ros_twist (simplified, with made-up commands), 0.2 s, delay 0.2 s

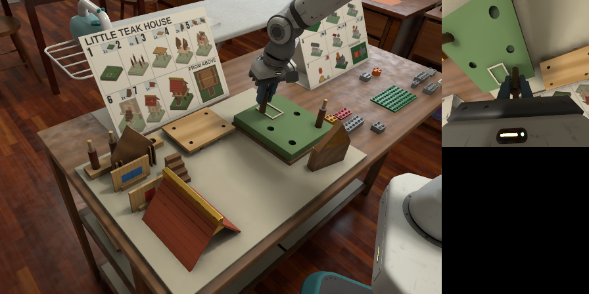R 535 -192 127, 14 -11 -98, 67 74 1, 19. Base. Camera 346 620 651, 27 -71 -66, -92 -40 5

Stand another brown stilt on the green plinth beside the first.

twist: {linear: {x: -0.147, y: -0.138, z: -0.014}, angular: {x: 0.00, y: 0.00, z: 0.00}}
gripper: {position: 0.000}
cmd_vel: {linear: {x: 0.000, y: 0.000}, angular: {z: 0.00}}
